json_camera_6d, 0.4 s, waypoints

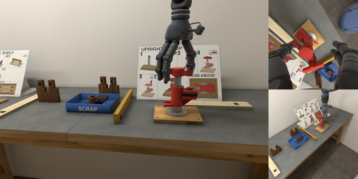R 158 -63 620, 3 96 29, -80 19 -57, 125, tips 0 -75 177, 15 73 179, -15 72 178. Base. Camera 311, -3 -96 -29
{"arm": {"position": [0.158, -0.063, 0.620], "rotation": [0.606, 0.212, -0.767, -0.795, 0.195, -0.574], "gripper": 0.125, "thumb": [0.000, -0.075, 0.177], "index": [0.015, 0.073, 0.179], "middle": [-0.015, 0.072, 0.178]}, "base": [0.000, 0.000, 0.000]}

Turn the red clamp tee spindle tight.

{"arm": {"position": [0.160, -0.049, 0.574], "rotation": [0.709, 0.189, -0.680, -0.705, 0.225, -0.673], "gripper": 0.124, "thumb": [0.000, -0.073, 0.177], "index": [0.015, 0.073, 0.178], "middle": [-0.015, 0.073, 0.178]}, "base": [0.000, 0.000, 0.000]}
